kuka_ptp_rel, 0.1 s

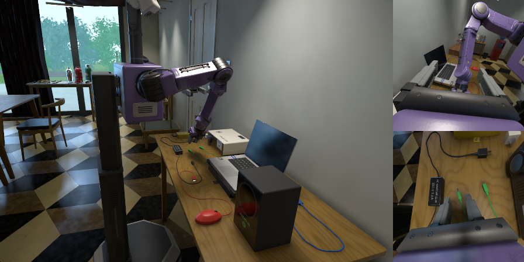R joints 108 7 34 108 56 -4 39, 379 52 85, -3 60 -80, 100 4 -1, 35. L joints 133 68 31 125 36 -47 70, 416 91 377, 7 -99 -8, -100 -6 -3, 94. Torso joints 826. Base. Camera -168 -1138 585, 41 86 -31, 91 -42 3

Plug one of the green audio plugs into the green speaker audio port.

R: PTP_REL {A1 -0.51, A2 -0.41, A3 -0.34, A4 -0.68, A5 0.34, A6 -0.51, A7 -0.17}
L: PTP_REL {A1 -0.08, A2 -0.10, A3 0.08, A4 -0.02, A5 0.07, A6 0.05, A7 -0.06}
